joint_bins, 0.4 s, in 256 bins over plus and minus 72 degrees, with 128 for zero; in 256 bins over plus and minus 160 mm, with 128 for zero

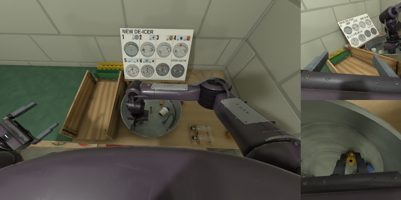R joints 66 0 -97 82 -79 -23 173, 358 77 28, 0 0 -100, 4 100 0, 24. L joints 54 122 -126 112 58 53 -120, 284 435 268, 82 -57 -7, -56 -75 -34, 110. Torso joints 847. Base. Camera 121 6 683, 51 1 -86, 3 -100 0

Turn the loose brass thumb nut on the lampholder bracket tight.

128 128 128 128 128 128 128 79 128 128 128 128 128 128 128 255 128 128 128 128
